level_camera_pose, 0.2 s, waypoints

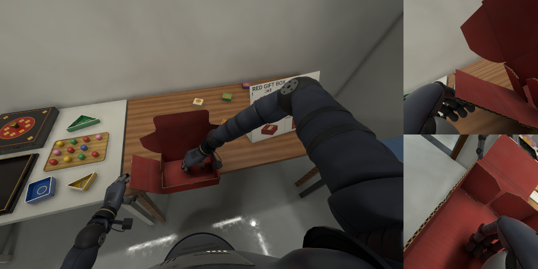R -32 687 329, 6 100 -3, -98 5 -19, 40, tips 15 19 124, 21 74 125, 4 75 125, -13 75 122, -27 77 109. L -280 651 234, 20 85 48, 17 45 -88, 56, tips 15 -12 124, 21 -82 125, 4 -82 125, -12 -83 122, -28 -84 109. Base. Head -9 52. Camera 1486, 0 78 62, 100 0 0
R492672332506600497402505481040t500500500i500500500m500500500r500500500l500500500 L430663308520585548517545412056t500500500i500500500m500500500r500500500l500500500 B500500500 E500500

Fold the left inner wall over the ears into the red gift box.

R492674332508600496402507481049i500501500m500518504 L434657310520586547520543412057m500499500r500501500 E501500
